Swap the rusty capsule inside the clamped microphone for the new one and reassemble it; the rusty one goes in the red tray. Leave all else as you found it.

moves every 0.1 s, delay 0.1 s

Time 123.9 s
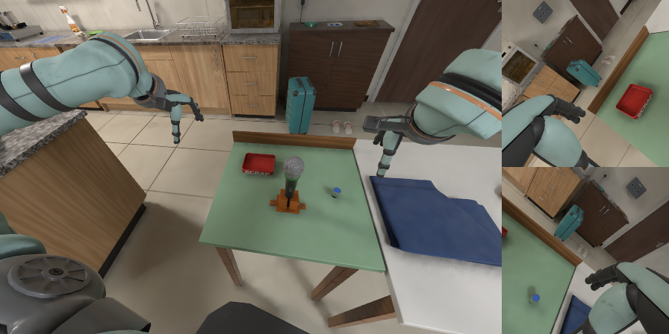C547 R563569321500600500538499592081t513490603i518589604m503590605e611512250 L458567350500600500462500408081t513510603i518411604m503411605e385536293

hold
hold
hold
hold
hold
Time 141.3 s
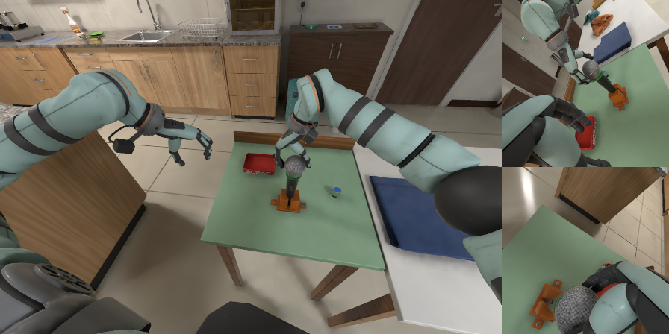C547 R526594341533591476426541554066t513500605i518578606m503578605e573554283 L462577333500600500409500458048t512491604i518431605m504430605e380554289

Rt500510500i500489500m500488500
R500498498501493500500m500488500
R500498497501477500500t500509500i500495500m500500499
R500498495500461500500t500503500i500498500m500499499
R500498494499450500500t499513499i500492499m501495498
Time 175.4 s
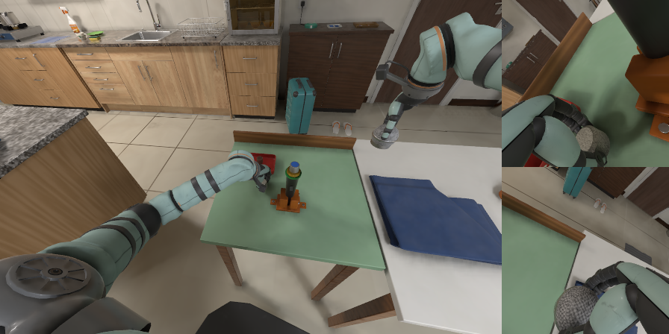C547 R583577350476591467552541575050t513507605i517570605m503570605e592527272 L504640361500600500442500418029t512481604i518440605m503439605e427603304

L500478498t501490498
L502466496
L505455495
L508450492
L511450488
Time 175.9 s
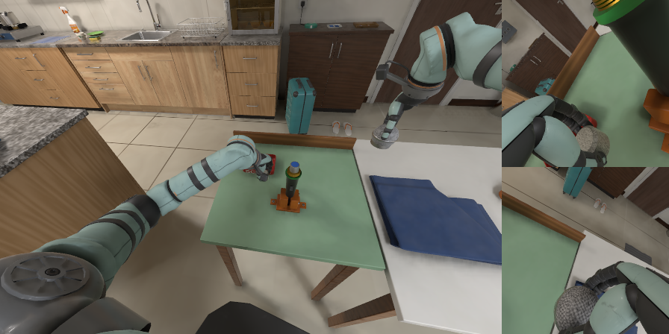C547 R583577350477591467552541575050t513507605i517570605m503570605e592527272 L506621359500600500442500418029t513481604i518440605m503439605e428597309

L512449487
L512449487
L513449487
L513450487
L516453484
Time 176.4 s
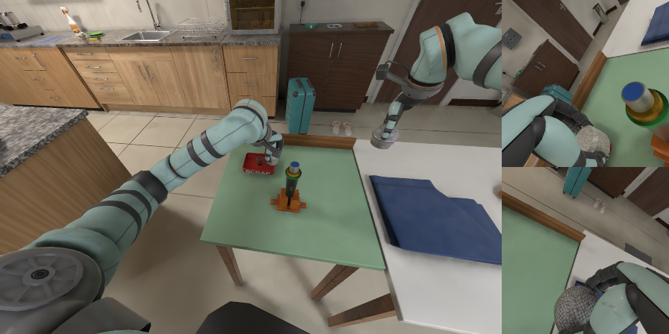C547 R583577350476591467552541575050t513507605i517570605m503570605e592527272 L513594352500600500442500418029t513481604i518440605m503439605e435584319

L520459480e524474514
L526476474e527484508
L528495472e526495503
L519508481
L508513491
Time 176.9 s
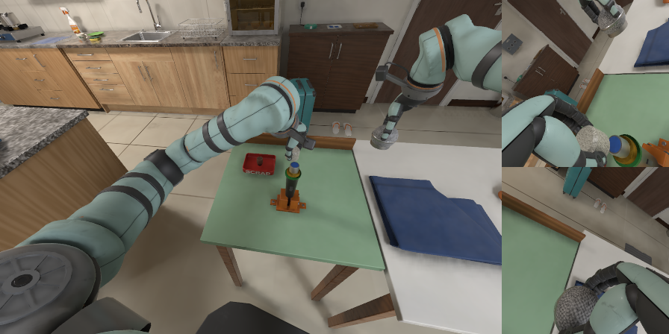C547 R583578350476591467552541575050t513507605i517570605m503570605e592527272 L525585341500600500442500418029t513481604i518440605m503439605e447577324

L502509496
hold
Rt500525496i500483497
hold
L499499499
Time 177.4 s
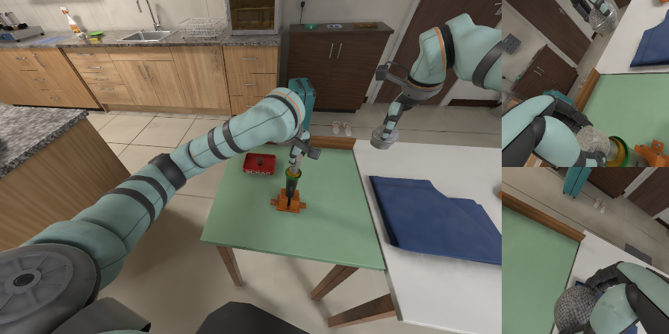C547 R583578350476591467552541575050t512507605i518570605m503570605e592527272 L526588340500600500442500418029t513481604i518440605m503439605e447579323

L499502500
L499506500
L499509499
L500510498
Rt503525497 L500511499
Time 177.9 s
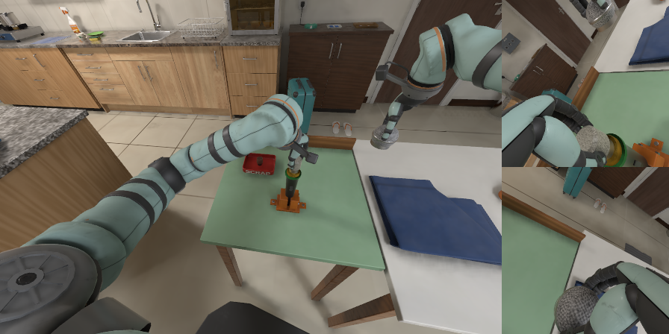C547 R583578350476591467552541575050t512507605i518570605m503570605e592527272 L526592341500600500442500418029t513481604i518440605m503439605e446582321

L500510499
L500506498
hold
hold
hold
L499499499500499500500t501495499i500503499m500502499
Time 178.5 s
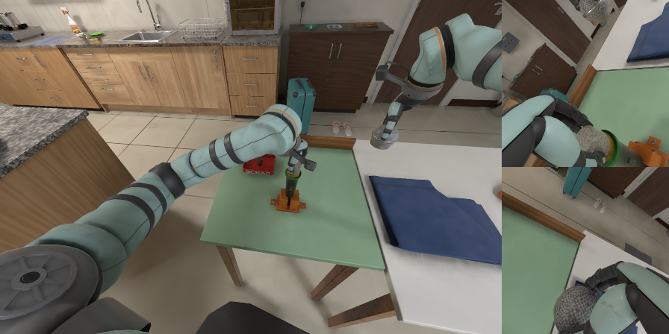C547 R583578350476591467552541575050t513507605i518570605m503570605e592527272 L526596341500600500442500418029t513481604i518440605m503439605e446584320

Lt500499500i500500501m500501500
L500498499t500501500i500499500m500499500
Lt500502500i500498500m500498500
L500498499t500502500m500497500
L499496499t500503500i500497500m500497500
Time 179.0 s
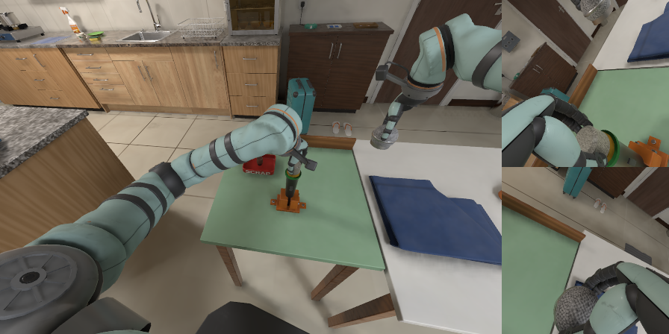C547 R583578350476591467552541575050t513507605i518570605m503570605e592527272 L526596341500600500443500418034t513483604i518437605m503437605e446584320

L499488499501501500500t500509500i500492500m500492500
R498498498 L498479498m500494500
R490498497500498500500 L488473497500503500500e495487506
R481499496500495500500 L476471497500505500500e482488505
R468499495500492500500 L462481496500508500500e467495499
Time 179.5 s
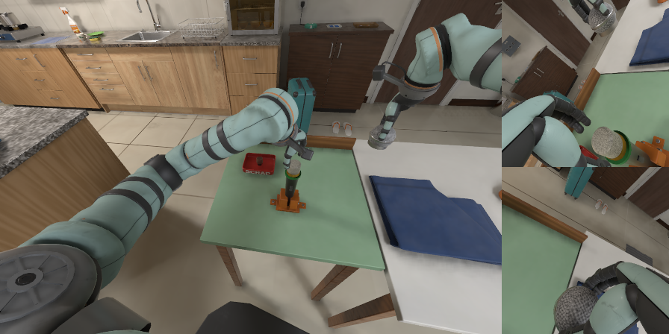C547 R579578349478591466550541577050t513507605i518570605m503570605e591526272 L521585340500600501439501420049t512492604i518430605m503430605e442578323

R457498493501490500500 L451491496499511500500e455504492
R451498492501489500500 L446495495499512500500e451508486
R450499492500489500500 L446497495500512501500m501499500e452508481
R451499493499488500500 L448497495500512501500e454507478
R451499493500488500500 L449497495500512501500e457507475
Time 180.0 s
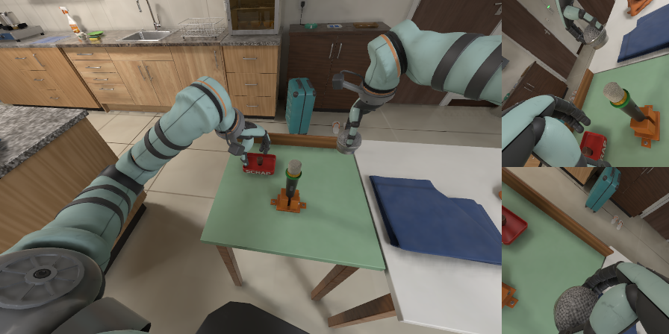C547 R554578346486591462533541585050t513507605i518570605m503570605e586524275 L494582338501600501424501435050t513492604i518430605m504429605e416581315

R451499492500488501500 L448497495500512501500e460507473
R451499492500488501500 L448496495499512501500e464506471
R454502492500489500500 L451496495499511501500e469505472
R460504493500490500500 L455497496500510501500e474503475
R476512495500494501500 L466498496500508501500e482503481
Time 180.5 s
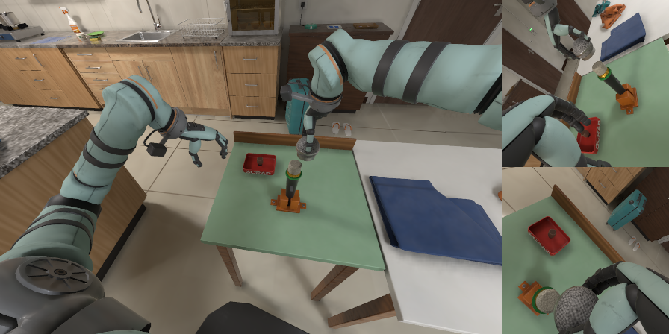C547 R528579342495591460514541590050t513507605i518570605m503570605e574525279 L467581336501600501412501453051t513492604i518430605m504429605e398585299

R492519498 L478498497500505501500
R501520499 L490498498
R502517498
R501513498t503525496m500492499 L500498499
R500511498
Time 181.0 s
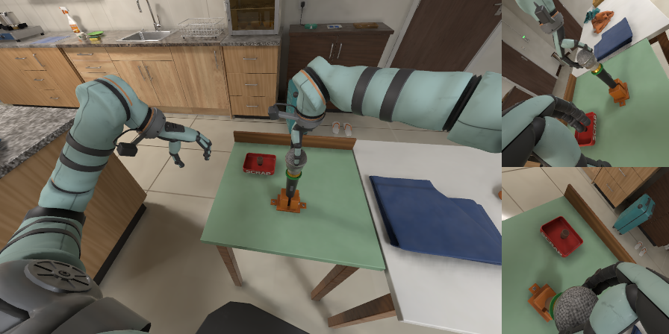C547 R526590342494591460512541590050t513507605i518570605m503570605e573530281 L460581335500600500410500457051t513492604i518430605m504429605e394585296

R500506498
L500499499500501500500
hold
L501498498500500500500
L501498498
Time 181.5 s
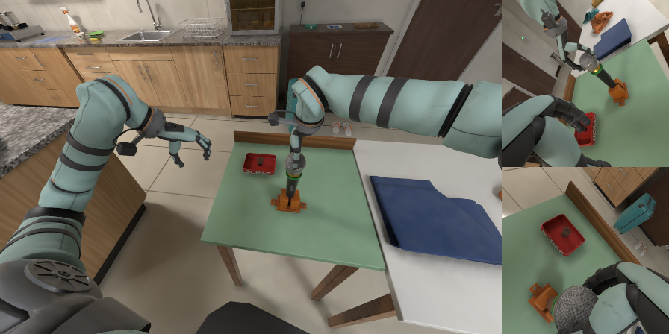C547 R526592342494591460512541591050t514507605i518570605m503570605e574531281 L460581335500600500409500458051t513492604i518430605m504429605e394585296

hold
hold
R501498499t500525496
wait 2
R501500498
R502502498
R502503498
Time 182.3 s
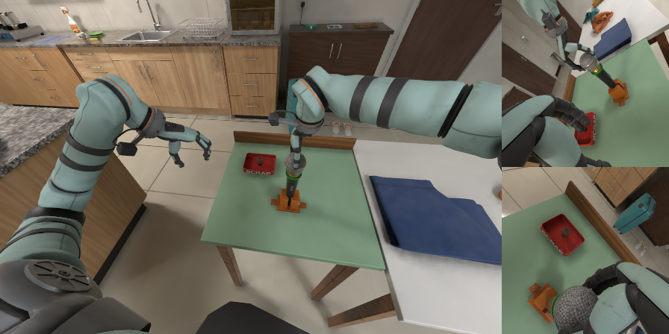C547 R526592342494591460512541591050t514507605i518570605m503570605e574532281 L460581335500600500409500458051t513492604i518430605m504429605e394585296

R501503498
R501502499
R501501499500502500500
R502500499500513500500
R503500498500527500500
